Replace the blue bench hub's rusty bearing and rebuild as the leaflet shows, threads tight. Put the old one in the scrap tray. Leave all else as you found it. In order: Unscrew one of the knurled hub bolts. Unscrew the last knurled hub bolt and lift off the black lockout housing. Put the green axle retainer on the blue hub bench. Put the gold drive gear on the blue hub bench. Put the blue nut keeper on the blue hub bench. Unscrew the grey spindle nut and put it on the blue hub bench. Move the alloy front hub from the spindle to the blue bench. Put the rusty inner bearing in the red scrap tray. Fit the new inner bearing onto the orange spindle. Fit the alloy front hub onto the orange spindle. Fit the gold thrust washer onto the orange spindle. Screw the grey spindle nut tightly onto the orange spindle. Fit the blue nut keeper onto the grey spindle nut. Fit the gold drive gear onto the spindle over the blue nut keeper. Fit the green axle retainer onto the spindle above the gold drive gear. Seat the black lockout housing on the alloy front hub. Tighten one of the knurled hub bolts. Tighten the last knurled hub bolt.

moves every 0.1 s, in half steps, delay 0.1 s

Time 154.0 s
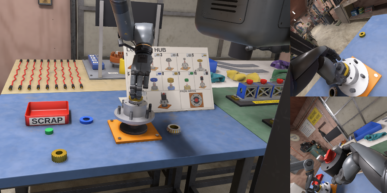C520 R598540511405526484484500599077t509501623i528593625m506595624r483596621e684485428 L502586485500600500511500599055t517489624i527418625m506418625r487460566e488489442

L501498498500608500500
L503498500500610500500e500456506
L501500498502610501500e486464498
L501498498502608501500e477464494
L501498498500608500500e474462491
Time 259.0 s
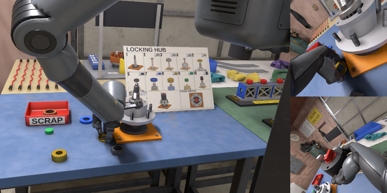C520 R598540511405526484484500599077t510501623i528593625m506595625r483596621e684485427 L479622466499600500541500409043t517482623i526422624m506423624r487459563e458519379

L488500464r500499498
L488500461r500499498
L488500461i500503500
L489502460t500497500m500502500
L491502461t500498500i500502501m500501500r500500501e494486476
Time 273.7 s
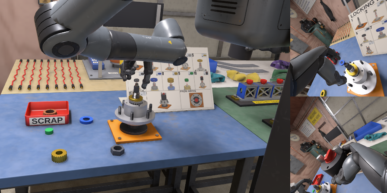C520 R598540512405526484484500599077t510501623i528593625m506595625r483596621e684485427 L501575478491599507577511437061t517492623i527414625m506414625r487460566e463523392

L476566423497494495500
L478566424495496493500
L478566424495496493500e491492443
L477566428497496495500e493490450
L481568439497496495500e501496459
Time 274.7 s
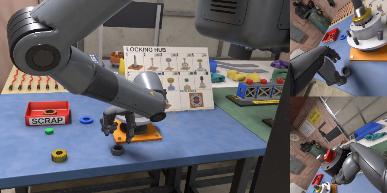C520 R598540511405526484484500599077t510501623i528593625m506595625r483596621e684485427 L492611446500600500582500443061t517492623i527414625m506414625r487460566e462524368

L498510499
hold
hold
hold
L500506497
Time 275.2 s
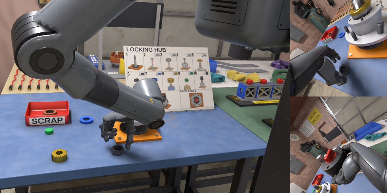C520 R598540511405526484484500599077t510501623i528593625m506595625r483596621e684485427 L492614446500600500582500443061t517492623i527414625m506414625r487460566e463525368

L498516499
L498526499
L500530500501498498500
L500524497
L500516497
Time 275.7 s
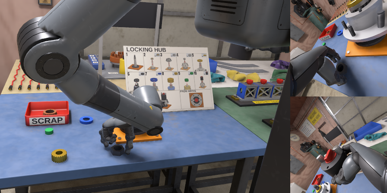C520 R598540511405526484484500599077t510501623i528593625m506595625r483596621e684485427 L492620446500600500582500443061t517492623i527414625m506414625r487460566e465527369

hold
hold
hold
Lt500493500i499506500m500505500
hold
Lm500505500
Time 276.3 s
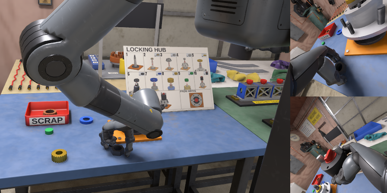C520 R598540511405526484484500599077t510501623i528593625m506595625r483596621e684485427 L492622446500600500583500444056t517489623i527417625m506416625r487460566e466528369

Lt500495500i500505500m500505500
Li500505500m500505500
Lt500497500i500505500m500505500
Rt508543496i499476500m499486500 Lt500497500i500505500m500505500
Lt500497500i500505500m500505500
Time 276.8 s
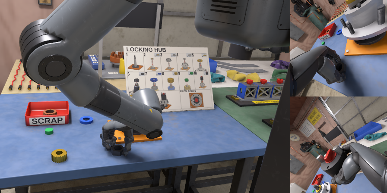C520 R598540511405526484484500599077t510501623i528593625m506595625r483596621e684485427 L492622446500600500583500444042t517483623i526424625m506424625r487460566e466528369

Lt500497500i500505500m500505500
Ri499475499m499486499 Lt500497500i500505500m500505500
Lt500499500i500501500m500501500
Lt501487498i500505499m500505498r500499499
Lt502475494i499510497m500510496r500500497
Lt503467490i499515496m500515494
L498496499i499515496r500500497
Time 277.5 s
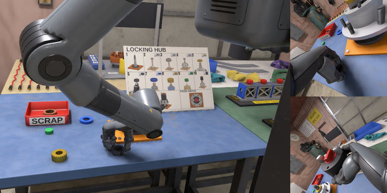C520 R598540511405526484484500599077t509501623i528593625m506595625r483596621e684485427 L492622446500600500583500444035t517480623i526429625m506428624r487460565e466528369

L498486499t503468490i499517496m500516495r500500497
L501470498r500500497
L501454498r500500497e483480496
L500440497m500516494r500500497e478474495
Rt510542495i499476499m499486499 L500432497e478474492
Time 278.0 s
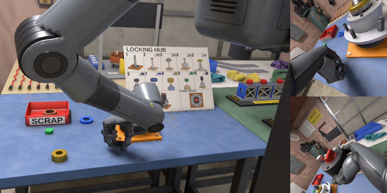C520 R598540511405526484484500599077t509501623i528593625m506595625r483596621e684485427 L492616446500600500583500444033t516479623i526429625m506429625r487460561e463526368

L500428500r500499498e479474490
L500428500e481474492
L500430503e484478497
L504430508r500499499e487482503
L506432518e490486512
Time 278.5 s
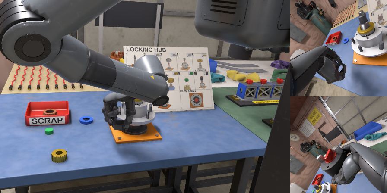C520 R598540511405526484484500599076t510501623i528593625m506595625r483596621e684485427 L492596447500600500583500444033t516479623i526429625m506429625r487459558e458519366

L508436528500498500500
L512440542500490500500
L518442559500478500500
L522448573500470500500
L526458584500470500500e542536603
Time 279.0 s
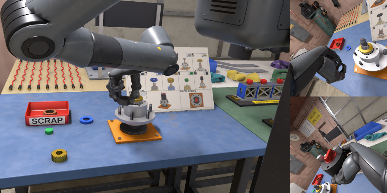C520 R597540511405526484484500599076t510501623i528593625m506595625r483596621e684485427 L495579457500600500587500451033t516479623i526429625m506429625r487458557e459520375

L526466590500472500500e546526607
L525470586500474500500e551518601
L522478570500476500500e548512582
L514488551502482501500
L508500531502490501500
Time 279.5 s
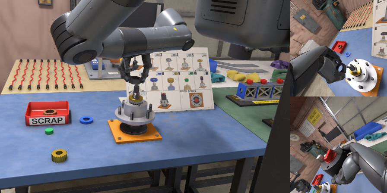C520 R598540512405526484484500599076t510501623i528593625m506595625r483596621e684485427 L502570480500600500597500475033t516479623i526429625m506429625r487458557e471527401

L504510514
L500512503
hold
Lt505468489r500499499
hold
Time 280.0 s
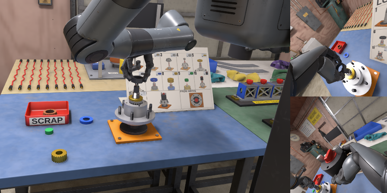C520 R598540511405526484484500599076t510501623i528593625m506595625r483596621e684485427 L503572485500600500598500480033t516479623i526429625m506429625r487458557e475528406

hold
Le488484508
L500498497e471458522
Le460438532
Le462430536
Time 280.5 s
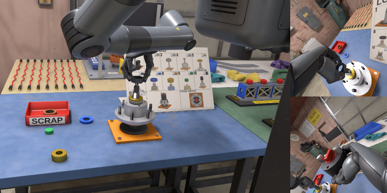C520 R598540511405526484484500599076t510501623i528593625m506595625r483596621e684485427 L503572485499600500598501480033t517479623i526429625m506429625r486457556e472524408

Le468426538
L501496498e475424539
Le482420540
Le489418541
Le497414541
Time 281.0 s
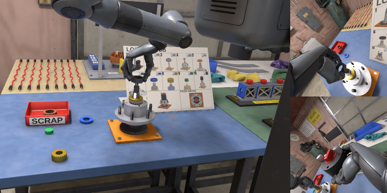C520 R598540511405526484484500599076t510501623i528593625m506595625r483596621e684485427 L503572485499600500598501479033t518479623i526429625m506429625r486457556e464503418

Le503414539
Le512414539
L501498498e522418539
Rt508542495i499475499m499486499 Le529420537
Le534422531
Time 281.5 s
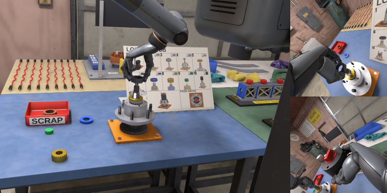C520 R597540511405526484484500599076t510501623i528593625m506595625r483596621e684485427 L503572485499600500598501480033t518479623i526429625m506429625r486457556e466480429

L500496497e523452519
Le518460515
Lt503469490i499517495
hold
hold
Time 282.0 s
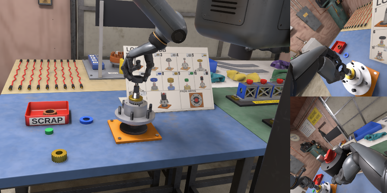C520 R598540511405526484484500599076t509501623i528593625m506595625r483596621e684485427 L503572485499600500598500480033t518479623i526429625m506429625r486457556e471470434

L498504499
L496512499
L496524499
L498534499501500498500
L500540497
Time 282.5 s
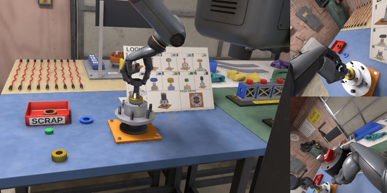C520 R598540511405526484484500599076t509501623i528593625m506595625r483596621e684485427 L502575485500600500598500480033t517479623i526429625m506429625r486457556e471472434

L500540497e510526506
L500532497e510518506
L500522497
L500516497
L498508499e494518495
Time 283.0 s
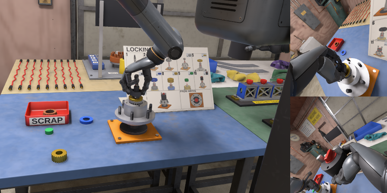C520 R598540511405526484484500599076t509501623i528593625m506595625r483596621e684485428 L502585485500600500598500480033t517479623i526429625m506429624r486457556e473478436

L500504497
hold
hold
hold
hold
hold
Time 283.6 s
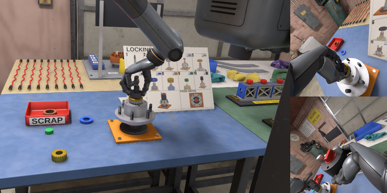C520 R598540511405526484484500599076t509501623i528593625m506595625r483596621e684485427 L502586485500600500598500480033t517479623i526429625m506429624r486457556e473481435

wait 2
L498502499500502500500
hold
Rt510542496i499475499m499486499 L500500497500502500500
L500502497500506500500
L500502497500516500500
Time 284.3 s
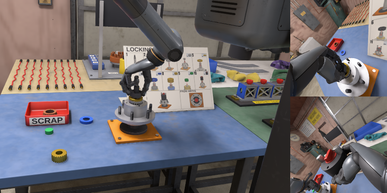C520 R598540511405526484484500599077t510501623i528593625m506595625r483596621e684486427 L502586485500600500597500478033t517479623i526429625m506429624r486457556e473481435

L500502497500542500500e472502477
L497502497500572500500e451508456
L497502497500594500500
L497502497500606500500
L498502496500610500500e450480442
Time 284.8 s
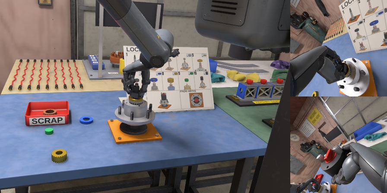C520 R598540511405526484484500599077t510501623i528593625m506595625r483596621e684485427 L502586485500600500575500434033t517479623i526429625m506429624r486457556e465479428

L498502496500612500500e445498428
L498502496500612500500
L498500496500610500500
L498502496500610500500
L497502495500612500500
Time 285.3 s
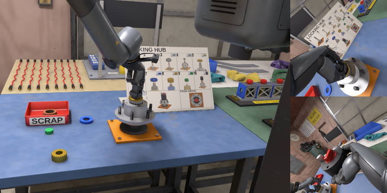C520 R598540511405526484484500599077t510501623i528593625m506595625r483596621e684485427 L503586485500600500471500404033t517479623i526429625m506429624r486457556e454476414

Rt507543495i499475499m499487499 L494502495500612500500
L492502494500610500500e511542512
L492502494500610500500
L493502496500610500500
L493502496499610502500
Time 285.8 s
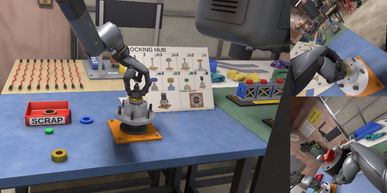C520 R598540511405526484484500599076t509501623i528593625m506595625r483596621e684485427 L503586485500600501403500477033t517478623i526429625m506429624r486457556e455484415

L493502496499610502500
Rt510542496i499475499m499486499 L493502496499610502500
L491502498502610501500
L493502499502612501500
L493502499500612503500
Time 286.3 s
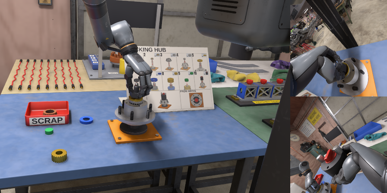C520 R598540511405526484484500599077t509501623i528593625m506595625r483596621e684485427 L503586485501600500424500565033t517478623i526429625m506428624r486457556e473490433

L493502499500610503500
L494502498500610503500e548488527
L496502499500610503500
L496502499500610503500e521476515
L496502499502612501500
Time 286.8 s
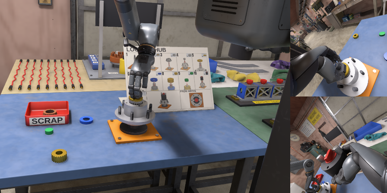C520 R598540511405526484484500599077t510501623i528593625m506595625r483596621e684485427 L502586485500600500528500596033t517479623i526429624m506429624r486457556e489488443

L496502499502610501500e500456506
L496502499502610501500e486462498
L496502499500610500500e477466494
L496500499500610500500e475464492
L498502499502610501500
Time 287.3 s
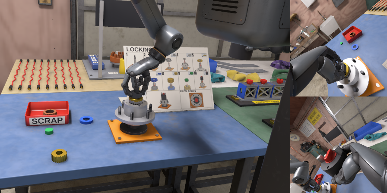C520 R598540511405526484484500599077t510501623i528593625m506595625r483596621e684485427 L502586485500600500597500524033t517479623i526429624m506429624r486457556e487478444

L498500499502610501500m500515495
L498500499499608502500
L498500499499598502500
L498500496500584500500
L498500496500548500500
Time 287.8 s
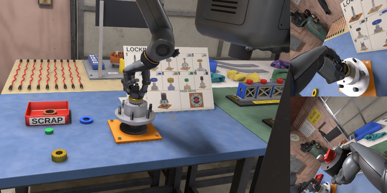C520 R598540511405526484484500599077t510501623i528593625m506595625r483596621e684485427 L502586485500600500573500432033t517479623i526429624m506429624r486457556e483464442

L498500496500516500500
hold
hold
L501500496t502476494i499513497m500511497
L502498494t500492499i500504499m500504499
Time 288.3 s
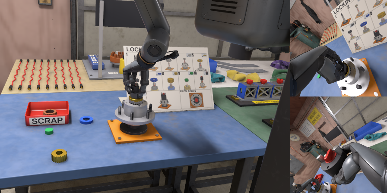C520 R598540512405526484484500599077t510501623i528593625m506595625r483596621e684485427 L502586485500600500562500422033t517479623i526429624m506429624r486457556e483461441

L502498494501496498500t500501500i500499500m500499500
Lt500502500i500499500
L502498494500494500500t500502500i500499500m500499500
L501498496500484500500t500502500i500499500m500499500
L501500498500456500500t500506500i500496500m500496500r500501502
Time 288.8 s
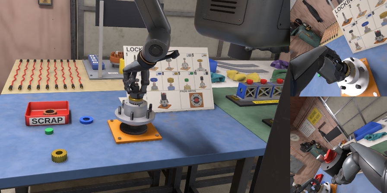C520 R598540511405526484484500599077t510501623i528593625m506595625r483596621e684485427 L502586485500600500566500425039t517481623i526426625m506426625r486457556e483461441

L501500498500426500500t500509500i501490500m500490499r500501505
L501498498500406500500t500507500i501492500m500489499r500501506
L498498499500396500500i500496500m500495500r500501505
L498500499500392500500t500501500r500501505
L498500499500392500500m500502500r500501504
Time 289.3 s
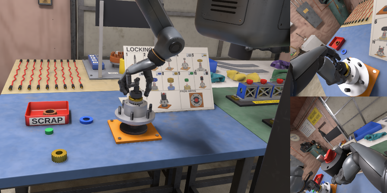C520 R598540511405526484484500599077t510501623i528593625m506595625r483596621e684485427 L503586485500600500600500494056t517489623i527417625m506415624r487459562e485471443

L498500499501392498500r500501504
L498500496501392498500m500501500
L497500497500392500500
L498500499501392498500
L497500497501392498500
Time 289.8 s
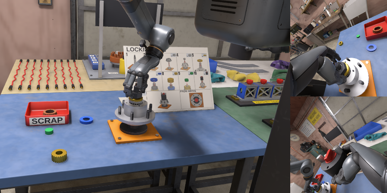C520 R598540511405526484484500599077t510501623i528593625m506595625r483596621e684485427 L503586485500600500555500584055t517489623i527418625m506417625r487460567e487488442

L495500496501394498500
L497500497500394500500
L497500497500392500500
L497500497501392498500
L497500497501392498500
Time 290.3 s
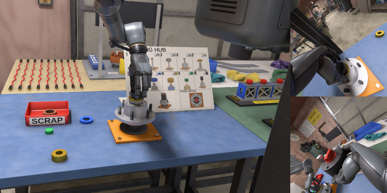C520 R598540511405526484484500599077t510501623i528593625m506595625r483596621e684485427 L503586485500600500456500590055t517489623i527418625m506417625r487460567e482498436

L498500496503392500500
L498500496503392500500
L500498494501390498500e424496416
L501498496501390498500
L501498496503392500500
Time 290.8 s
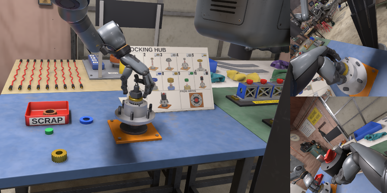C520 R597540511405526484484500599077t510501623i528593625m506595625r483596621e684485427 L502587484500600499400500507055t517489623i527418625m506417625r487460567e462500417

L503498497503396500500
L503498497503408500500
L504498498503420500500
L506498500503430500500
L507498498503446500500
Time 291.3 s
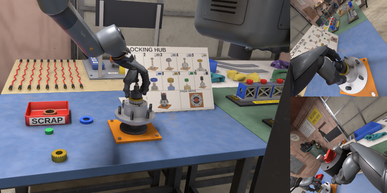C520 R597540511405526484484500599077t510501623i528593625m506595625r483596621e684485427 L502587484500600499432499427055t517489623i527418625m506417625r487460567e451493403

L507496498501460498500
L508498496500466497500
L504498498498468499500e581390612
L496496499499466502500e575416581
L493498499500466503500e546456541
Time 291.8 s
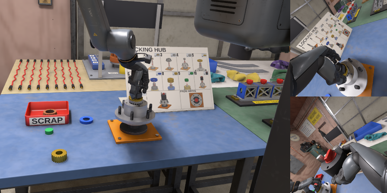C520 R598540511405526484484500599077t510501623i528593625m506595625r483596621e684485427 L504586485501600500463500407055t517489623i527418625m506417625r487460567e461466424

L494500498502462501500e518486515
L495500493500450500500e509502511
L495500493500442500500e514500514
L498502496500438500500e519504518
L504502501501422498500e508522512
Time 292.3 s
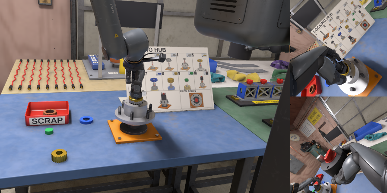C520 R597539511405526484484500599077t510501623i528593625m506595625r483596621e684485427 L503586484500600500502500400055t517489623i527418625m506417625r487460567e468461431

L506500502501404498500e487556497
L503502497500394500500e478596486
L498502493499390502500e484612484
L498500493500396500500
L500498497500408500500
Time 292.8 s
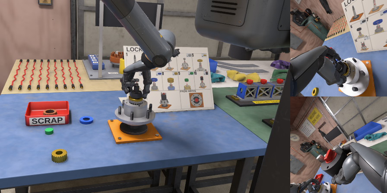C520 R598540511405526484484500599077t510501623i528593625m506595625r483596621e684486427 L503586484500600500585500447055t517489623i527418625m506417625r487460567e466479430

L504498501500442500500
L504500501500476500500
hold
L498498499
hold
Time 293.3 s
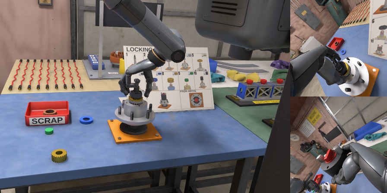C520 R598540512405526484484500599077t510501623i528593625m506595625r483596621e684486427 L503586485500600499598500480055t517489623i527418625m506417625r487460567e470488431

hold
hold
L502498501
hold
hold
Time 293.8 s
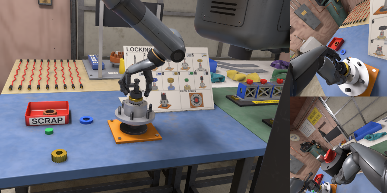C520 R598540511405526484484500599077t510501623i528593625m506595625r483596621e684486427 L503586485500600500598500480055t517489623i527418625m506417625r487460567e470488432

hold
L498500499t500495500i500504500m500504500
L500500500501502498500i500505500m500505500
Lt500495500m500505500
Lt500496500i500505500m500505500
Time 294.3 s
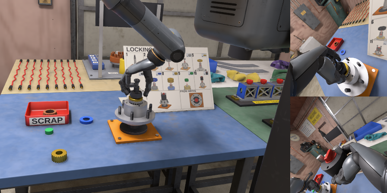C520 R598540511405526484484500599077t510501623i528593625m506595625r483596621e684486427 L503586485500600500598500480049t517486623i526421625m506420625r487460567e470488431

L500498497500502500500t500496500i500505500m500505500
Li499505500m500505500
L498498499502506501500t500496500i499506500m500505500
L498500499502516501500t500496500i500501500m500505500
L500500497500542500500i500503499m500502499
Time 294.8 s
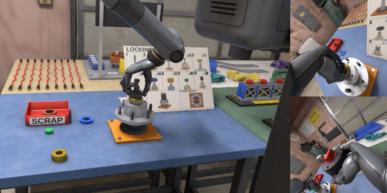C520 R598540511405526484484500599077t510501623i528593625m506595625r483596621e684486427 L503586485500600500597500475037t517481624i526427625m506427625r487460567e470487431

L500498497500572500500t501486497i499507498m500506497r500500498e474460484
L500498497500594500500t502476494i499513497m500511496r500500497
L500498497500604500500t503469491i499515496m500514495e463452466
L500498497501608498500t503470491i499515496m500515495r500500497e453472447
L498498499501610498500t503468490i499516496m500516495r500500497e444496427
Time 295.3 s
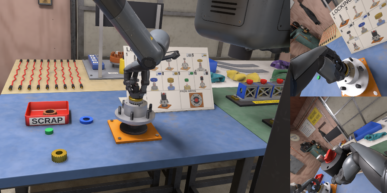C520 R598540511405526484484500599077t510501623i528593625m506595625r483596621e684485427 L503586485500600500551500414033t517479623i526429624m506429624r487460564e463478426

L497498500500610500500
L497498500502610501500r500500497
L497498500501610498500
L497498500500610500500
L496498502500610500500r500499497
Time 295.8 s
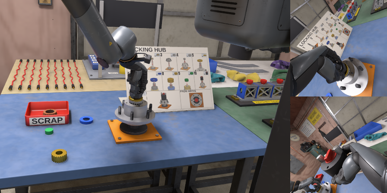C520 R598540511405526484484500599077t510501623i528593625m506595625r483596621e684485427 L503586484500600500451500413033t517479623i526430624m506429624r487460560e453477412

L496500502500610500500e512540513
L496500502500608500500
L497500503500608500500
L497500503498608499500r500499499
L499500504500608500500
